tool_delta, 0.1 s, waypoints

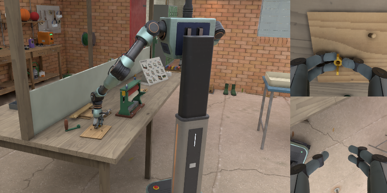R 370 480 2405, 17 97 20, 63 -26 73, 42, tips 0 -30 145, 12 29 146, -12 28 146. L -311 793 1712, 0 100 0, -26 0 -97, 9, tips 0 15 129, 12 -11 130, -12 -12 130. Base. Camera 800, 1 31 95, 100 -3 0

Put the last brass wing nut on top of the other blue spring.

R500500500500500500501t500500500i500500500m500500500 L500501501500501499491t500497499i500501500m500502500 B500500500
